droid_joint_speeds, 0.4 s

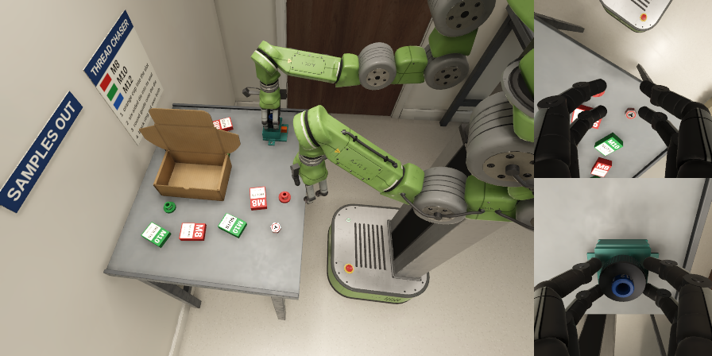R joints -1 -13 86 27 136 126 -135, 522 -191 923, 0 0 -100, 3 -100 0, 48, tips 19 -32 147, 18 32 147, -18 32 147, -18 -32 147. L joints -15 -49 96 70 70 -159 25, 380 115 985, 0 0 -100, -50 86 0, 38, tips 18 27 146, 18 -27 146, -18 -28 147, -18 28 147. Torso joints 745. Camera 394 525 1703, 13 -51 -85, -99 -13 -7

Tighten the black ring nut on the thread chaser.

[0.00, 0.00, -0.01, 0.01, -0.01, 0.02, 0.07, 0.68, -0.001, 0.011, -0.001, 0.000, -0.016, -0.002, 0.000, -0.017, -0.002, 0.000, 0.016, -0.002, 0.00, 0.00, 0.00, 0.00, 0.00, 0.00, 0.00, 0.70, 0.000, 0.000, 0.000, 0.000, 0.000, 0.000, 0.000, 0.000, 0.000, 0.000, 0.000, 0.000, 0.000]
